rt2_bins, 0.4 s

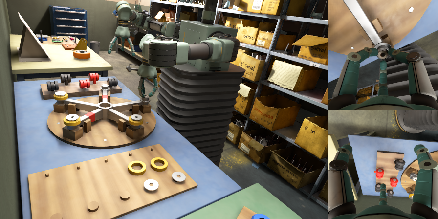R 365 -360 221, 0 0 -100, 29 96 0, 142, tips 0 -82 147, 71 41 147, -71 41 147. L 339 49 108, 0 0 -100, 14 -99 0, 28, tips 0 22 147, 19 -11 147, -20 -11 147. Base. Camera 710 1035 523, -40 -81 -42, -91 39 12

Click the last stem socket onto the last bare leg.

0 128 128 128 128 128 128 0 128 128 128 128 128 128 128 128 128 128 130 131 128 128 128 234 128 124 128 126 129 128 132 130 128 128 128 128
